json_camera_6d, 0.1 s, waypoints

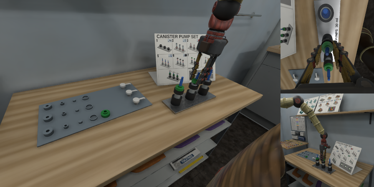R 270 -74 602, -13 83 54, 49 53 -70, 35. Base. Camera 397, 6 -82 -57
{"arm": {"position": [0.270, -0.074, 0.602], "rotation": [0.863, -0.173, 0.475, 0.488, 0.527, -0.696], "gripper": 0.035}, "base": [0.000, 0.000, 0.000]}

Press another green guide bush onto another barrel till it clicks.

{"arm": {"position": [0.269, -0.071, 0.603], "rotation": [0.864, -0.185, 0.468, 0.489, 0.528, -0.695], "gripper": 0.026}, "base": [0.000, 0.000, 0.000]}
